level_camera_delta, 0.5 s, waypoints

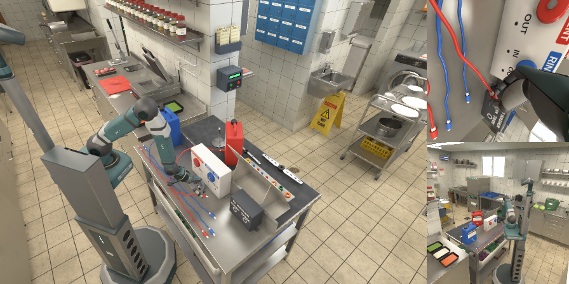R -50 1027 785, 53 57 -63, 57 32 76, 4, tips 15 33 124, 16 59 125, 7 45 62. Base. Camera 1138, 0 64 77, 100 -1 0

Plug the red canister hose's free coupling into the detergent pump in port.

R457505568478464507496t500508498i501491497m500500500 B500500500
